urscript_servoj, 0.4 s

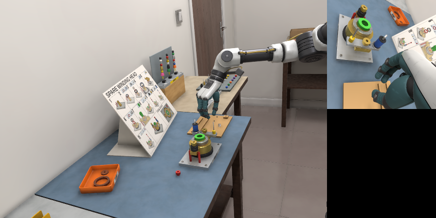R joints 4 55 86 80 -62 -43, 431 -485 94, 1 1 -100, 84 55 1, 20, tips 15 29 124, 23 65 125, 6 64 125, -10 40 66, -21 39 59. Torso joints 440. Base. Camera 550 590 567, 6 -93 -37, -99 -1 -13
servoj([0.0624, 0.9666, 1.4980, 1.3946, -1.0773, -0.7473])
rq_move(201)
set_thumb([0.015, 0.029, 0.124])
set_index([0.023, 0.065, 0.125])
set_middle([0.006, 0.064, 0.125])
set_ring([-0.010, 0.040, 0.066])
set_little([-0.021, 0.039, 0.059])
set_torso([0.440])
set_base([0.000, 0.000, 0.0000])

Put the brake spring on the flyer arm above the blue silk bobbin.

servoj([0.0069, 1.0067, 1.3183, 1.5565, -1.0175, -0.9841])
set_index([0.024, 0.065, 0.126])
set_ring([-0.010, 0.041, 0.066])
set_base([0.000, 0.000, -0.0002])
